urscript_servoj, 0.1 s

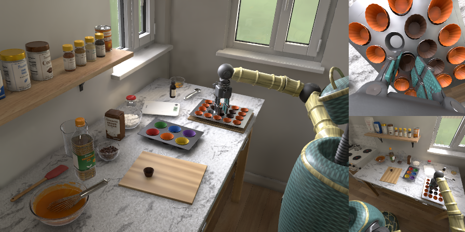R joints 107 64 87 99 100 101 -105, 721 -425 64, 0 1 -100, -63 -77 0, 35. Torso joints 435. Base. Camera 18 1096 913, 49 -73 -48, -82 -57 4
servoj([1.8681, 1.1181, 1.5216, 1.7357, 1.7404, 1.7613, -1.8244])
rq_move(174)
set_torso([0.435])
set_base([0.000, 0.000, 0.0000])

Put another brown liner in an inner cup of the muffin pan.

servoj([1.8648, 1.1204, 1.5185, 1.7384, 1.7384, 1.7554, -1.8249])
rq_move(138)
set_base([0.000, 0.000, -0.0004])
